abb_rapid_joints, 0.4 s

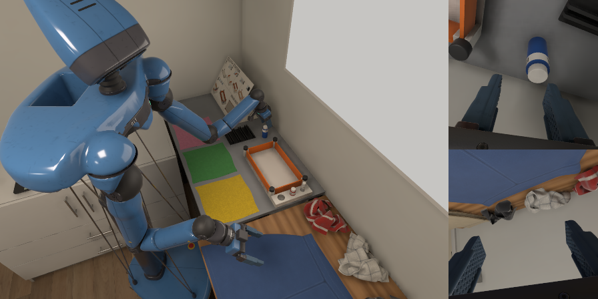R joints 6 -13 142 5 -74 -5, 485 -240 204, 82 0 -57, 0 100 0, 94. L joints 37 28 88 1 -97 -3, 548 560 125, 29 19 -94, -56 83 -1, 50. Torso joints 737. Base. Camera 434 -691 1133, -8 71 -70, 100 7 -4
T_ROB_R: MoveAbsJ [6.2,-13.5,141.8,5.3,-73.5,-5.2], vmax, fine, tool0;
T_ROB_R: g_MoveTo 94.0;
T_ROB_L: MoveAbsJ [36.9,28.4,88.4,1.4,-96.9,-2.5], vmax, fine, tool0;
T_ROB_L: g_MoveTo 49.6;
Set_torso [737.3];
Set_base [0.0,0.0,0.0];

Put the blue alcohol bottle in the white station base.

T_ROB_L: MoveAbsJ [38.8,28.8,84.6,1.7,-93.4,-4.2], vmax, fine, tool0;
Set_base [0.1,0.0,0.0];
